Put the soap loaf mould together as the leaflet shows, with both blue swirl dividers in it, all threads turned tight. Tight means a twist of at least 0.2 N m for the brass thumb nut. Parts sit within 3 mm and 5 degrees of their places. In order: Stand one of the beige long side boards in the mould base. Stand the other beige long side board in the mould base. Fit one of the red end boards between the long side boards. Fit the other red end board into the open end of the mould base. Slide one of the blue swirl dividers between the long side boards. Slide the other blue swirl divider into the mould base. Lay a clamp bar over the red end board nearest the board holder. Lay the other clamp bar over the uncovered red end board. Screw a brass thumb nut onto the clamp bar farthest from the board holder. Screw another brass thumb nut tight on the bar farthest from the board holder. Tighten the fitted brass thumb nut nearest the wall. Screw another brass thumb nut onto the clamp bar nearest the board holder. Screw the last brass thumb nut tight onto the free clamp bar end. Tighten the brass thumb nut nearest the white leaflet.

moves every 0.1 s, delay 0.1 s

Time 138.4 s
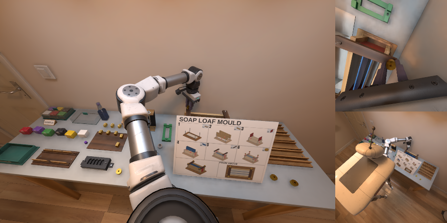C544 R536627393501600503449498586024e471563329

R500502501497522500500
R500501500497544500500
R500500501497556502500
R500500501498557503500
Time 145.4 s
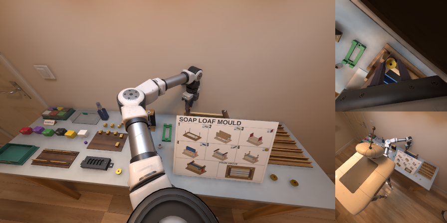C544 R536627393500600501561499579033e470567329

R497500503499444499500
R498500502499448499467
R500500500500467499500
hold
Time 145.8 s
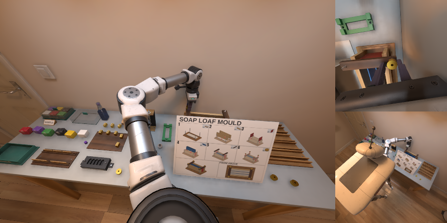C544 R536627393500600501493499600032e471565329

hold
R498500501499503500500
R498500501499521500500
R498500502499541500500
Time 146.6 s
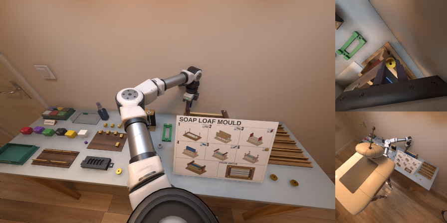C544 R536627393502600501560498580024e469567329

R499500502500556501500
R500500502500556500500
R501501502501556500500
R502501502501556500500
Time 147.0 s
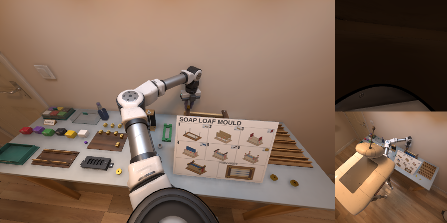C544 R535627393501600500599499514024e470569329

R502501501500556500500
R503501500500553500510
R504501500500535500509
R505500499500515499500
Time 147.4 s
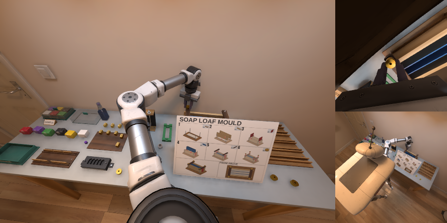C544 R534627393500600501583500444024e470570329

hold
hold
R502500499
hold
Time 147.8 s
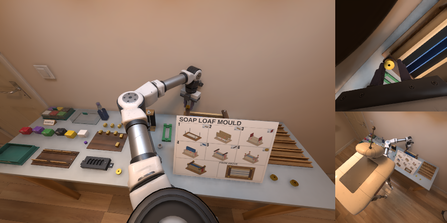C544 R535627393501600501580500440034e470570330

R502500499500501500500
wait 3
R502500499500479500500
R503500498500457500500
R502500498500447499500
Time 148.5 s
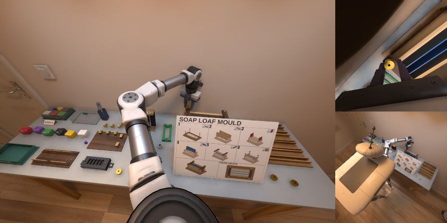C544 R535627393501600501586500448034e470570330

R502500498500446499500
R501500499500446500500
R500500500500446500500
R500500500500445500500
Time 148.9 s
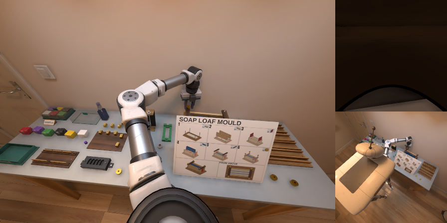C544 R536627393501600501597499523033e470568329

R499500500500445500500
R500500500500446500500
R500500500500446500500
R497500502500445500500
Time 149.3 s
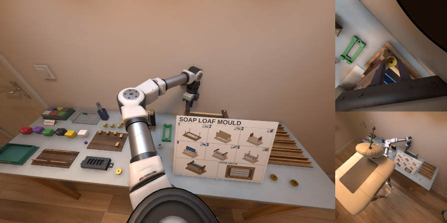C544 R536627392500600501553499585033e470566330

R495500501499448499466
R497500499499466499500
R498500499499486500500
hold
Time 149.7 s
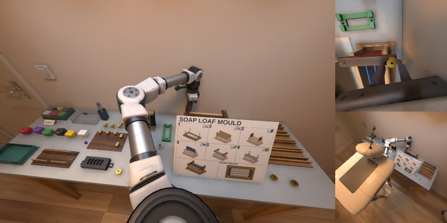C544 R536627393501600502490498599028e470564329

R499501500499503500500
R499501500499521500500
R499501500499541500500
R499501501499552500500
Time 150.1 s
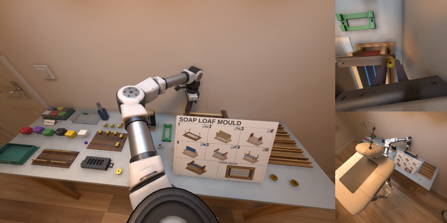C544 R536627392500600502499498600024e470565329

R499501503500555500500
R499501503500556500500
R499501502500557501500
R500501502500556501500
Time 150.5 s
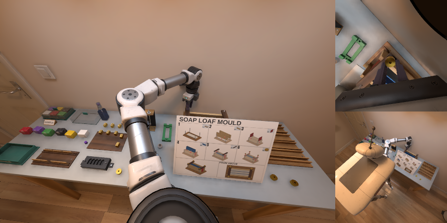C544 R536627392501600501568499574024e470567329

R501501502500556500500
R502501502500557500500
R503501501500557499500
R504501500500556499500
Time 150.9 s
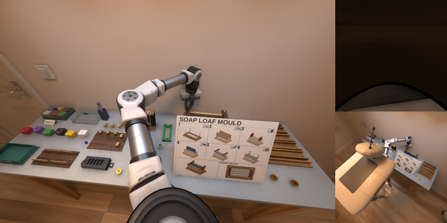C544 R535627393500600501600500504024e470569329

R506501499500553499510
R507501499500535499509
R506501498500515499500
hold
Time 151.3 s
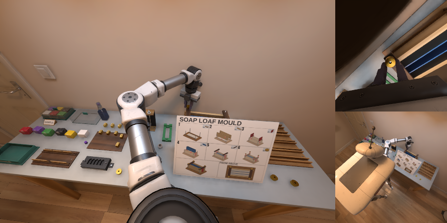C544 R535627393500600501581501441024e470570329

R504501498
hold
R501500500500497500500
R501500500500479500500
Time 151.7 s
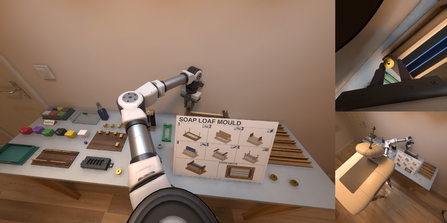C544 R535627393501600501579500439034e470570329

R501500500500459500500
R500500499500448499500
R499500500500446500500
R499500500500446500500
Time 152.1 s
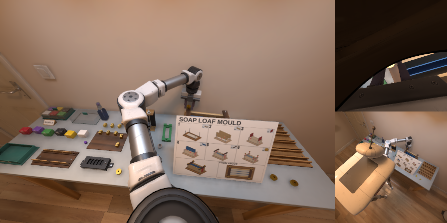C544 R536627393501600501599499483033e470569330

R500500500500446500500
R500500500500445500500
R498500501500445500500
R497500501500445500500
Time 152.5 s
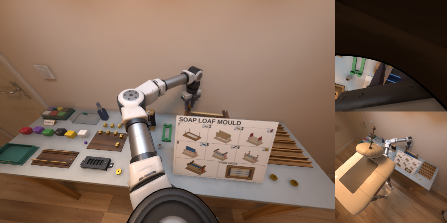C544 R536627393501600501582499557034e470568329

R496500500500445500500
R494500502499444500500
R496500501499448500466
R498500499499466500500
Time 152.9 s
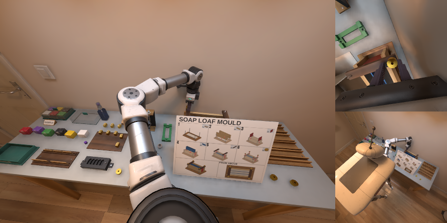C544 R536627393501600502518498598034e470565329

hold
hold
hold
hold
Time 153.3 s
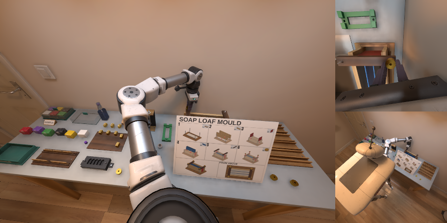C544 R536627393500600501488499599024e471565329

R498500501499503500500
R498501501499521500500
R499501501500542500500
R499501501500553500500
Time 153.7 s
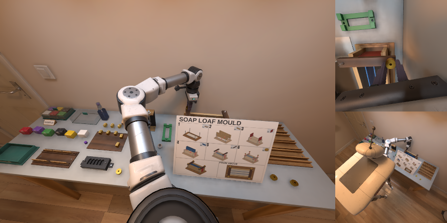C544 R536627392501600501499499600024e470565329

R499501502500555500500
R499501503500556500500
R499501503500556500500
R500501502500556500500
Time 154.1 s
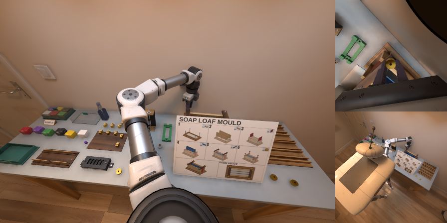C544 R536627392501600501568499573024e470567329

R500501502500556500500
R501501502501556500500
R501501502501556500500
R502501502500556500500
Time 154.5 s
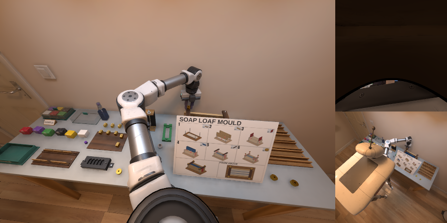C544 R535627392501600501600499503024e469569329

R503501502500552500510
R504501501501534500509
R505501501501515499500
R503501500
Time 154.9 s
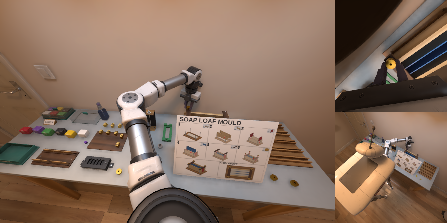C544 R535627393501600501581500441029e470570330

hold
hold
hold
hold
R500500500499478500500
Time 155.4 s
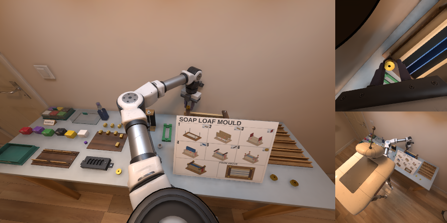C544 R536627393501600502579500438033e469571329

R500500500499456500500
R500499500500446501500
R500499500500446501500
R500500500500446500500
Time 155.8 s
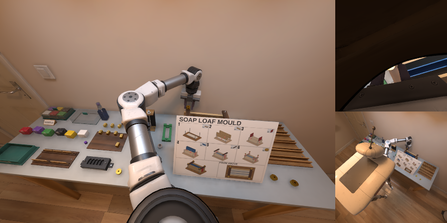C544 R536627393501600501599500483033e470569330

R499501500500446499500
R499500500500445500500
R500499500500445500500
R501499500500446500500
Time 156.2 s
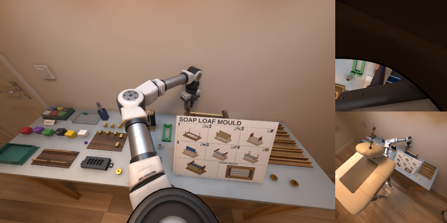C544 R535627393501600501582499558033e470568329

R499500501500446500500e500499500
R497501502500445500500
R498501502500448499467
R500500500500467499500
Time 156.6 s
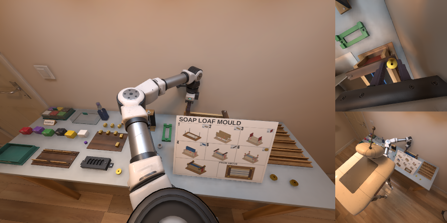C544 R536627393500600501518499598033e470566329

R501499499500487500500
R499500500499497500500
hold
hold
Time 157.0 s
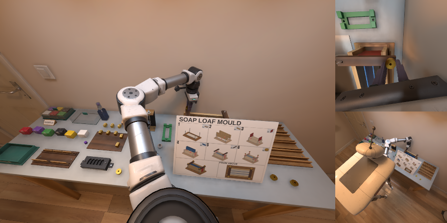C544 R536627393500600502488498599025e470565329

R499500501499503499500
R499500501499521500500
R499500501499542500500
R500500501500553500500
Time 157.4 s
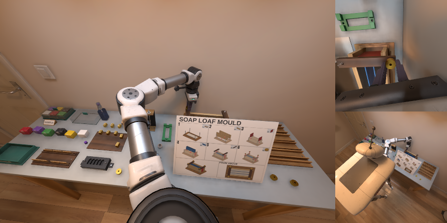C544 R536627393501600501499499600025e470566329

R500500501500555500500
R500500501499557501500
R500500502500556501500
R501500502500556501500
